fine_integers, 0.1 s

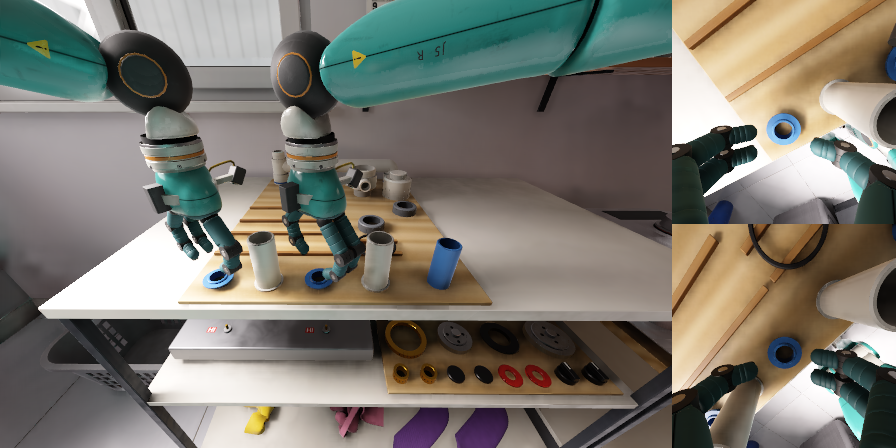R 464 27 48, 0 0 -100, -70 -71 0, 52, tips 0 -35 132, 12 34 133, -12 34 134. L 465 186 47, 1 0 -100, -57 -82 -1, 52, tips 0 35 133, 12 -34 133, -12 -34 133. Base. Head 0 30. Camera 198 0 268, 87 0 -50, 0 -100 0
46448,2720,4838,29029,-11955,22,5152,0,-3463,13216,1152,3387,13319,-1151,3410,13355,46488,18577,4744,-29951,9301,-107,5170,0,3479,13258,1151,-3411,13326,-1152,-3392,13301,0,0,0,1,5219

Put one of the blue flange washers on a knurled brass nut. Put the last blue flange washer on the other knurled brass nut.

46448,2721,4238,29032,-11960,16,5143,0,-3461,13238,1152,3457,13347,-1152,3390,13318,46388,18677,4243,-29948,9299,-109,5218,0,3508,13267,1151,-3384,13303,-1151,-3453,13303,1,-16,0,-1,5218
